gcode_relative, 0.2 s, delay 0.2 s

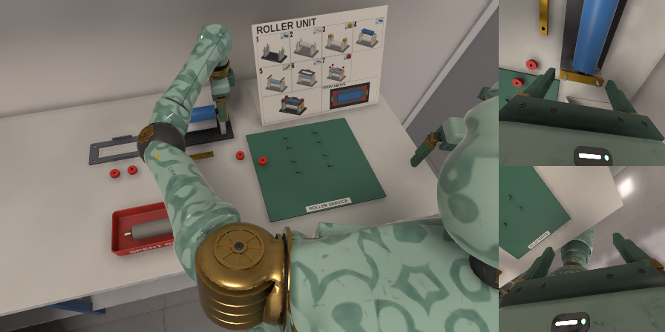R 350 -177 1067, 0 0 -100, -9 -100 0, 110. L 585 353 963, -1 1 -100, 95 30 -1, 95. Base. Camera -5 225 1584, 52 3 -85, 7 -100 0

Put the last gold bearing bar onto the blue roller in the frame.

T2 G91 G1 X-15.7 Y-0.9 Z13.0 A0.0 B-0.1 C8.5 S94.6
